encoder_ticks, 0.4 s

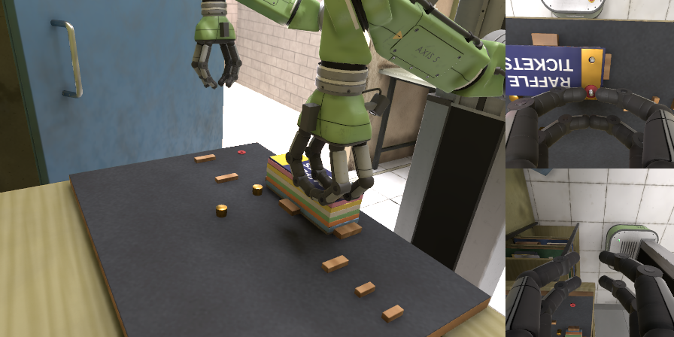R joints 32 -17 72 59 115 162 -105, 422 -380 1016, 0 14 -99, -100 -5 0, 23, tips 18 -20 147, 18 20 147, -18 20 147, -18 -20 147. L joints -10 -4 50 66 122 146 41, 507 125 977, 0 0 -100, 0 100 0, 9, tips 18 13 131, 18 -12 131, -18 -6 130, -18 6 130. Torso joints 820. Base. Camera 838 465 1235, -48 -76 -43, -86 51 6
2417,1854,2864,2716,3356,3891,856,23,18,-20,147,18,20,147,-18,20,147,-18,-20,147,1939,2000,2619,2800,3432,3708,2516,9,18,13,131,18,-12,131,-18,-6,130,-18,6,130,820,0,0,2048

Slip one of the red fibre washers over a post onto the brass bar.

2417,1854,2864,2716,3356,3891,856,23,18,-20,147,18,20,147,-18,20,147,-18,-20,147,1939,2002,2617,2800,3433,3706,2517,12,18,15,131,18,-14,131,-18,-9,130,-18,8,130,820,0,0,2048
